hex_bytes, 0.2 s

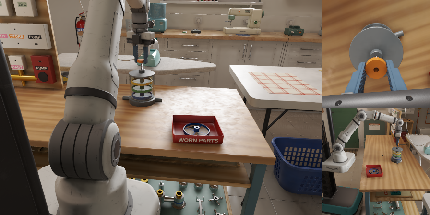R -86 232 982, 0 100 1, 93 0 -36, 34. Base. Camera 431, 1 43 90, 100 -2 0

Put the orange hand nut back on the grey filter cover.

7FF8008AC800800800FFF800800800
